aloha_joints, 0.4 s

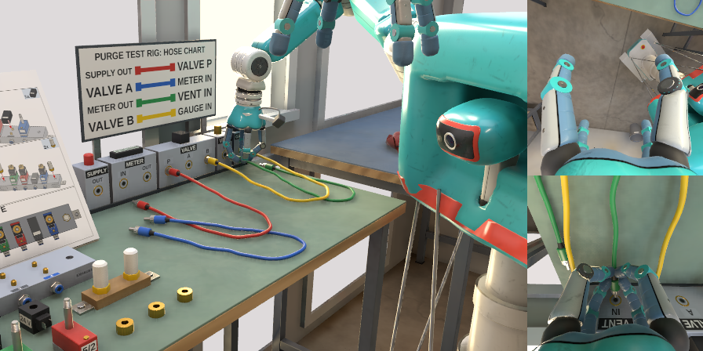R joints 52 117 -80 118 96 -53 24, 284 -560 44, 4 -4 -100, 98 -17 5, 11, tips 0 -9 120, 8 0 119, 0 15 122, -15 0 122. L joints 125 58 -83 98 -52 97 -22, 392 148 357, 0 0 -100, 0 -100 0, 126, tips 0 73 123, 73 0 123, 0 -73 123, -73 0 123. Torso joints 385. Base. Camera 624 591 392, -31 -90 -31, -95 31 3
[2.184, 1.012, -1.449, 1.716, -0.916, 1.692, -0.384, 1.00, 0.000, 0.073, 0.123, 0.073, 0.000, 0.123, 0.000, -0.073, 0.123, -0.073, 0.000, 0.123, 0.905, 2.039, -1.404, 2.068, 1.673, -0.924, 0.423, 0.08, 0.000, -0.009, 0.120, 0.008, 0.000, 0.119, 0.000, 0.015, 0.122, -0.015, 0.000, 0.122, 0.385, 0.000, 0.000, 0.000]

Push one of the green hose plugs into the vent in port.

[2.184, 1.012, -1.449, 1.716, -0.916, 1.693, -0.384, 1.00, 0.000, 0.073, 0.123, 0.073, 0.000, 0.123, 0.000, -0.073, 0.123, -0.073, 0.000, 0.123, 0.910, 2.016, -1.388, 2.041, 1.680, -0.961, 0.495, 0.00, 0.000, 0.006, 0.110, -0.013, 0.000, 0.104, 0.000, -0.015, 0.102, 0.014, 0.000, 0.102, 0.385, 0.000, 0.000, 0.000]
